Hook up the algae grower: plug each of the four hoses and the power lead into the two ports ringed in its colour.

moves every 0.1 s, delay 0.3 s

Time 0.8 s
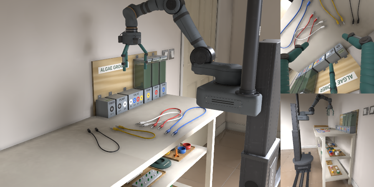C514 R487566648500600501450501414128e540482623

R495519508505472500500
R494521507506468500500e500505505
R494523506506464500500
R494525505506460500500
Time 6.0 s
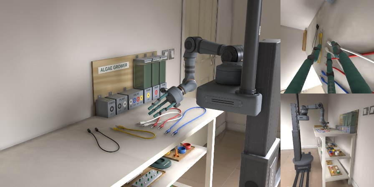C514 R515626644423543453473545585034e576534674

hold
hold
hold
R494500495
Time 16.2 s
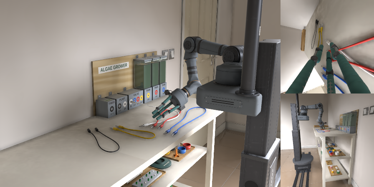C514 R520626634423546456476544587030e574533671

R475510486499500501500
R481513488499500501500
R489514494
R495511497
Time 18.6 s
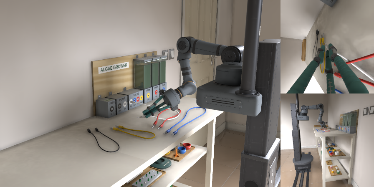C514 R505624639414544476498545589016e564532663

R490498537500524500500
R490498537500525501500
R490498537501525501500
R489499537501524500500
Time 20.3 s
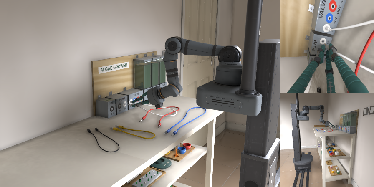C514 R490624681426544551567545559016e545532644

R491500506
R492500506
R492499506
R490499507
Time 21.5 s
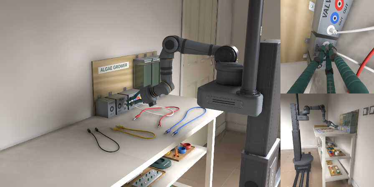C514 R480624688428546551569544557016e540531648

R482496508
R487497506
R493499503
R497500500
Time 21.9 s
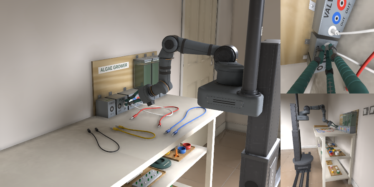C514 R479624689428547551570544557016e540530648

R501500498
hold
R501500498
hold
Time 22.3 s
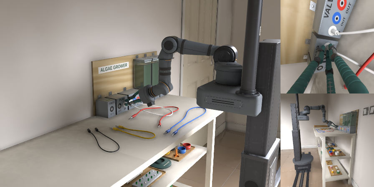C514 R479624689427544552568544558016e541532647

hold
R501500498500500500513
hold
hold
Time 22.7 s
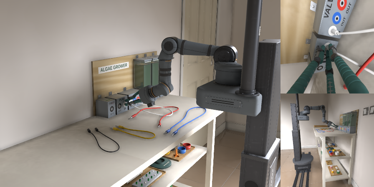C514 R479624689427544552568545558016e541532647

hold
R502497499
R505491497
R510484493499499499500
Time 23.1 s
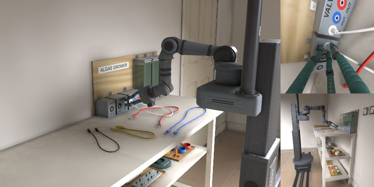C514 R479624688427544552568545558030e541532647

R515480489498497498500
R524482482497494495500
R535487472495490491500
R544493465493487487500
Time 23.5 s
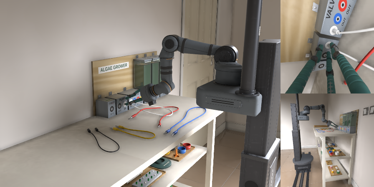C514 R482619686426545551568544559030e544525646

R549499461492485485500
R547503461493484485500e535470503
R543505464495486487500
R535505471496490490500
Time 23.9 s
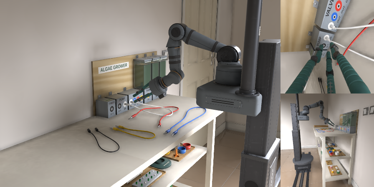C514 R498614674428559536565539565030e555509647

R523504481497494494500
R513503490498496496500
Re519497489
Re517499488
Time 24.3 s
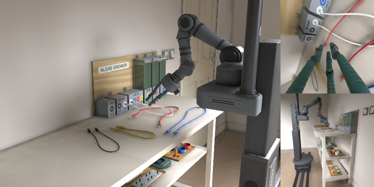C514 R515615660434573519559534573030e563502647

Re516500488
Re516500487
Re516500487
hold
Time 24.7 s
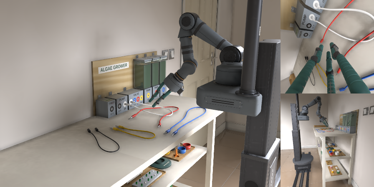C514 R517616658435574517558533575029e564501647

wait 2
B500494500
B500482500
B500469500
B500458500
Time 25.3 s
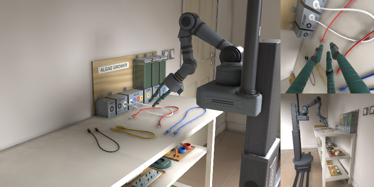C514 R517616658435574517558533575030e564501648

R502501502 B500449500
R501500500500500500500 B500443501
R500500500 B500439501
B499436500
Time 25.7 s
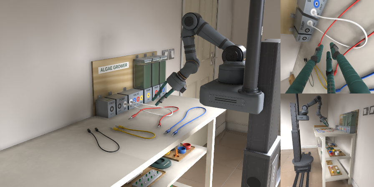C514 R526616670435574517558533574030e574501662

B499436500
B500440501
B500446501
B500454500
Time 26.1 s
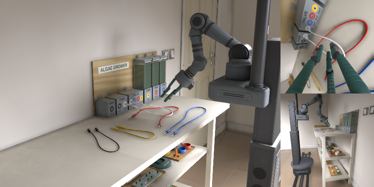C514 R541616692436575517558533575030e589501684

B500465500
B500476500
B500489500
hold
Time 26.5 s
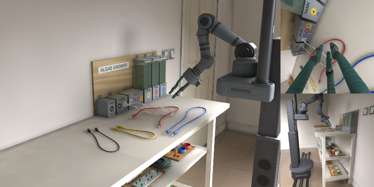C514 R554616711435574517558533575030e601501701

hold
R499509499500500500492e498509499 B500499500
R499518500
R499526501
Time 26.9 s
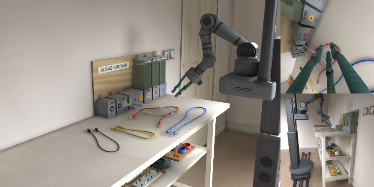C514 R556616714435574517558533575030e602501703

R497530499
R496527498
R498521499
R500515500500501500500
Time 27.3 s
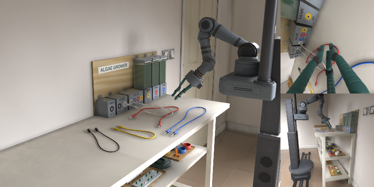C514 R556624714435574516557534575021e598512705

R500511500500501500479
R500507500
R500504500
R500501500
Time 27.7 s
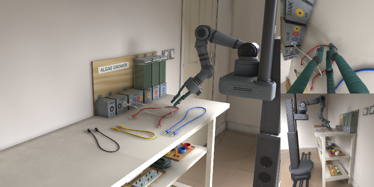C514 R555633714435574517558534574021e595520706

hold
hold
hold
hold
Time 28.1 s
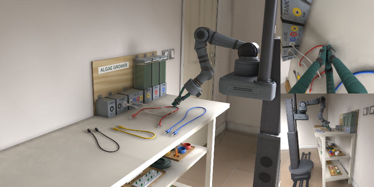C514 R555635714435574517558534574006e595521706

hold
R501491502e515490492
R503483506
R512480520
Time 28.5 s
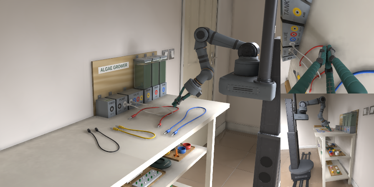C514 R555635714435574517558533574005e595521706

R520484538
R526492552
R530497558
R532501560501500500500
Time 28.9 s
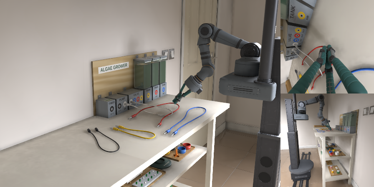C514 R558628720436574517558533574005e607513711

R532504560
R530506560
R530507559
R527508551
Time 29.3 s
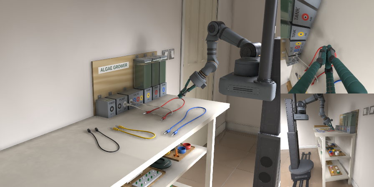C514 R571627744435574517558534574005e625514727

R523509544
R516509530
R510507519
R504504509
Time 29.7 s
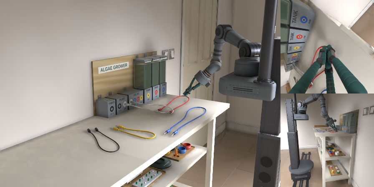C514 R583631768435574516558534574005e638521737

hold
hold
hold
hold
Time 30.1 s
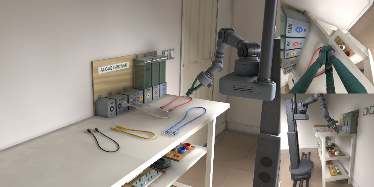C514 R586633776435574517558534574005e640524739

hold
hold
R499500499
hold
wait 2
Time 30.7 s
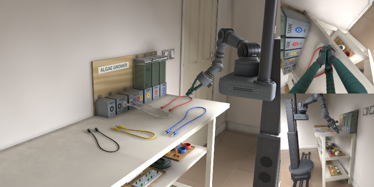C514 R586633775435574517558533574005e640524739

R501500500500500500524
hold
R500500500
hold
hold
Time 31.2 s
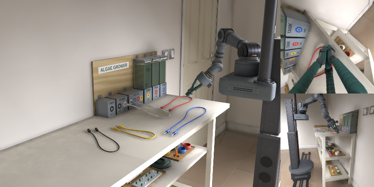C514 R586633775435574517558533574009e640524739

hold
R502496499
R506490498
R506484494500498501500
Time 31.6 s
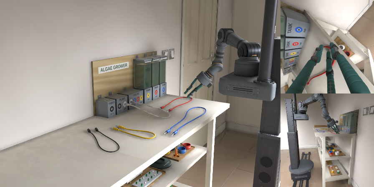C514 R586633775435574517558533574029e640524739

R503480487501495502500
R492482477501489503500
R477487465500482506500
R467493459500478508500
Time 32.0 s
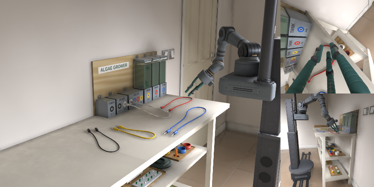C514 R588628773434574516556534576029e642518737

R465497459500477508500
R466499462499476508500
R467499464498476509500
R468500464497476509500
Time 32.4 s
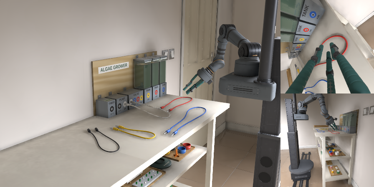C514 R578623758426567498531537588029e638519737

R467500464497476508500
R466501463497476508500
R465502463496477507500
R467504465495480506500
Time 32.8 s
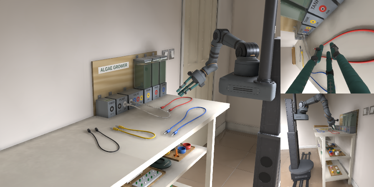C514 R564623742424557468493541591029e627528740

R471506469496484505500
R479508476497488504500
R486509484498493503500
R492507491499496501500
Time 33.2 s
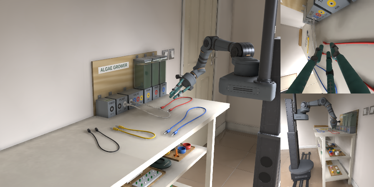C514 R550624726434547442461544580029e612541739

hold
R500501500
hold
hold
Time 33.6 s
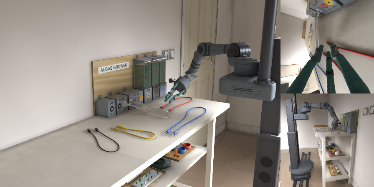C514 R545627720440544434451545574029e607547738

hold
R494500494500500501496
R489501487
R483505480
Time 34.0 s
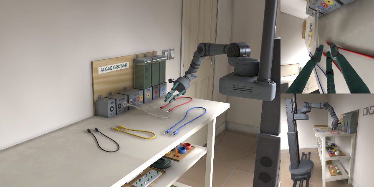C514 R545627720439544434451545575029e607547738

R481510479500499500500
R485513483
R491513490
R496510496
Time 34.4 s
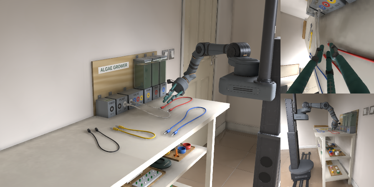C514 R540629714439543434451545575025e601547735

R499507498
R499504500
hold
hold
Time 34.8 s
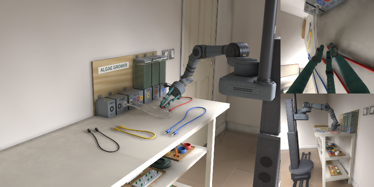C514 R536633710440543433450545574025e599551734

R500502500
R501502500500500500475
hold
hold
R500501501501501500500
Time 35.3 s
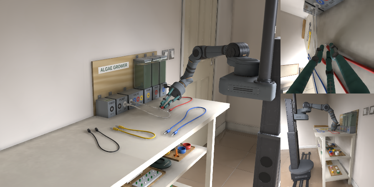C514 R536634710440543433450545574025e599551734

hold
hold
hold
hold
